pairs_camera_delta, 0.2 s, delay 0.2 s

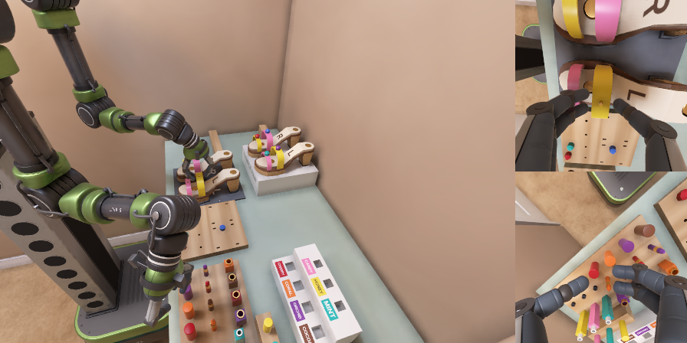R -193 293 555, -6 76 65, 32 -60 73, 28, tips 0 -24 129, 12 22 130, -12 22 131. L -226 12 938, -7 77 64, 96 -13 25, 33, tips 0 26 146, 12 -25 147, -12 -25 147. Base. Camera 1539, 5 -76 -64

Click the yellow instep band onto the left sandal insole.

R: position x=+0 y=+0 z=+0 thumb thumb_x=+0 thumb_y=+0 thumb_z=+0 index index_x=+0 index_y=+0 index_z=+0 middle middle_x=+0 middle_y=+0 middle_z=+0 | L: position x=-1 y=-5 z=-4 rotation rx=+0.0 ry=+0.5 rz=-0.6 grip=+1 thumb thumb_x=+0 thumb_y=+0 thumb_z=+0 index index_x=+0 index_y=+0 index_z=+0 middle middle_x=+0 middle_y=+0 middle_z=+0 | base forward=+0 left=+0 turn_left=+0.0
